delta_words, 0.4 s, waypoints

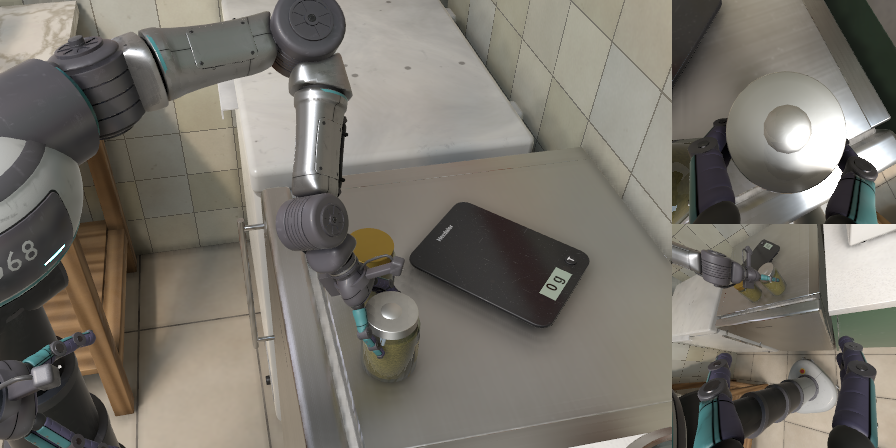R -195 484 316, 56 67 48, 29 38 -88, 83, tips 0 -50 96, 8 49 97, -8 49 97. L 63 667 536, 51 84 -17, -30 0 -95, 63, tips 0 38 97, 8 -37 97, -8 -36 97. Camera 738, 0 68 73, 100 0 0

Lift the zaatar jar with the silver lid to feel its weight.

R right 0 L up 23 cw 1 close 16t500459489i500534494m500533493
